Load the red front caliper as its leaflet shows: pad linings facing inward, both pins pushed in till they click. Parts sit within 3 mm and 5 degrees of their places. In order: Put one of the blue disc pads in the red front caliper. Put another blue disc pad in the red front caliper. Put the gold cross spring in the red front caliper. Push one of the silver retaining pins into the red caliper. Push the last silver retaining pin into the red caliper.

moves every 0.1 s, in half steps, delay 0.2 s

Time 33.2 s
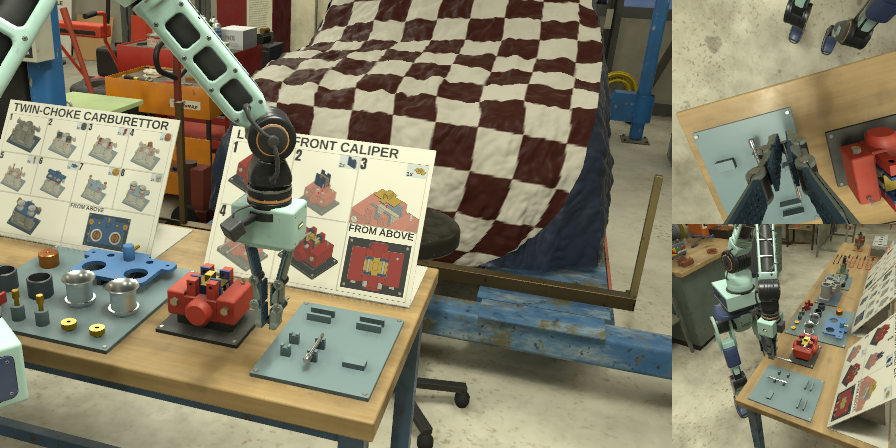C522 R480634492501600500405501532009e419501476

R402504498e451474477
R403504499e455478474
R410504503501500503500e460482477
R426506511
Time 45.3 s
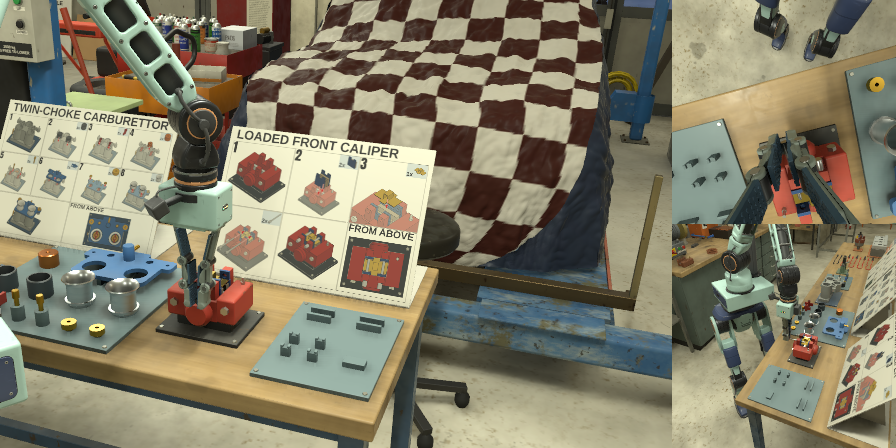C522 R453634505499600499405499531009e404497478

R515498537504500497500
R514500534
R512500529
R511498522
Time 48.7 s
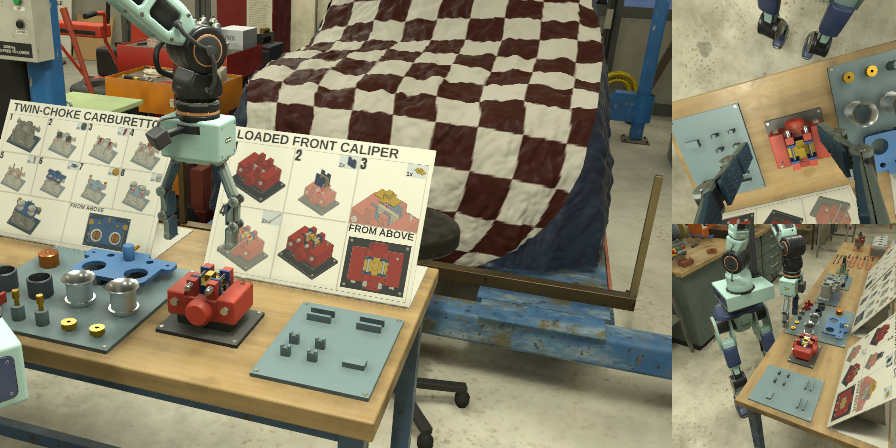C522 R454610509500600500405500531090e396490463

hold
hold
hold
hold
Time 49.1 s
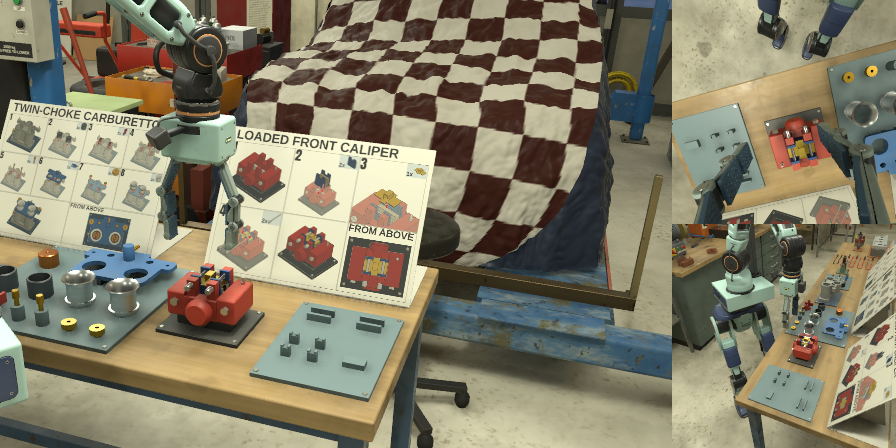C522 R454610509500600500405500531090e396490464

hold
hold
hold
hold
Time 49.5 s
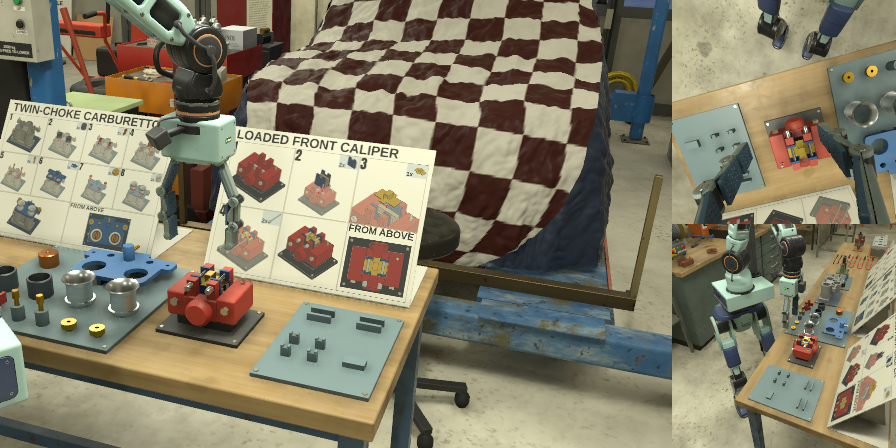C522 R454610509500600500405500531090e396490464

done
